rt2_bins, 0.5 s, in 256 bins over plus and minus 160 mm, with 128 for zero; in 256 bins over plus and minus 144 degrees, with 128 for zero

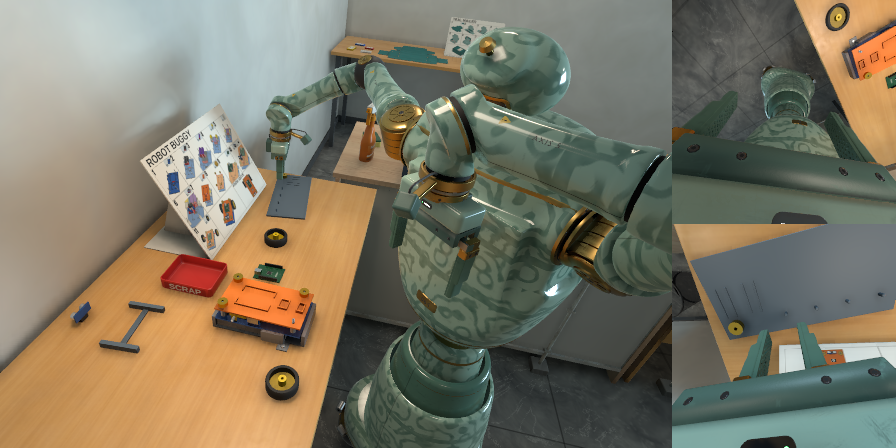R 162 -688 67, 0 0 -100, 55 83 0, 34. L 333 102 350, 0 0 -100, 0 -100 0, 110. Base. Camera 716 399 728, -49 -66 -57, -84 54 9

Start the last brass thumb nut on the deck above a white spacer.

0 96 87 113 128 128 134 177 128 128 128 128 128 128 0 128 128 128
